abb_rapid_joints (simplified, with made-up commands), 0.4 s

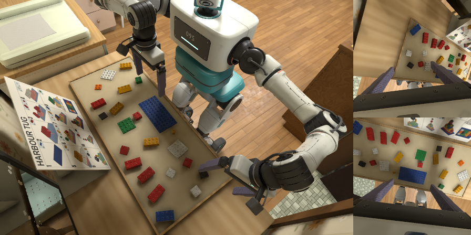R joints 112 6 -79 88 -68 103 -93, 371 36 249, 0 0 -100, 0 -100 0, 128. L joints 39 84 -16 92 -72 101 -145, 407 448 176, 16 -38 -91, 37 -83 42, 128. Torso joints 267. Base. Camera 638 489 816, -36 -40 -84, -77 64 2
T_ROB_R: MoveAbsJ [112.4,6.0,-79.4,88.0,-67.6,102.8,-93.3], v10, fine, tool0;
T_ROB_R: g_MoveTo 128.0;
T_ROB_L: MoveAbsJ [39.0,83.6,-15.6,92.5,-72.1,101.0,-144.8], v10, fine, tool0;
T_ROB_L: g_MoveTo 128.0;
Set_torso [266.7];
Set_base [0.0,0.0,0.0];

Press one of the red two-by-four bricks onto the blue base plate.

T_ROB_R: MoveAbsJ [112.6,5.9,-79.2,87.7,-67.4,103.1,-93.5], v10, fine, tool0;
T_ROB_L: MoveAbsJ [60.4,65.3,-40.8,81.6,-84.8,102.0,-145.1], v300, fine, tool0;
Set_torso [263.7];
Set_base [-0.1,0.0,0.0];
